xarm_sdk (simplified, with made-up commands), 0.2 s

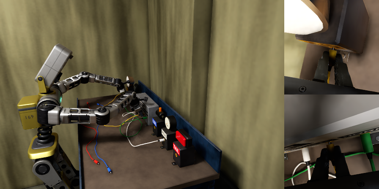R 642 -20 58, 42 31 -85, 0 -94 -34, 12. L 645 514 57, 42 58 -70, 0 -77 -64, 12. Base. Camera 254 -1379 699, 27 91 -33, 95 -30 -4
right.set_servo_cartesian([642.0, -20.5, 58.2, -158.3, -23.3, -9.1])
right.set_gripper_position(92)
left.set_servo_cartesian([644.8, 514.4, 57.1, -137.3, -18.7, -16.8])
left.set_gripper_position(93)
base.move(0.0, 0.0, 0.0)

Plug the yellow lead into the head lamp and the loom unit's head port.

right.set_servo_cartesian([662.5, -24.7, 58.9, -158.0, -25.8, -10.2])
right.set_gripper_position(0)
left.set_servo_cartesian([663.8, 511.5, 57.9, -136.9, -20.5, -18.5])
left.set_gripper_position(1)
base.move(-0.2, 0.0, 0.0)
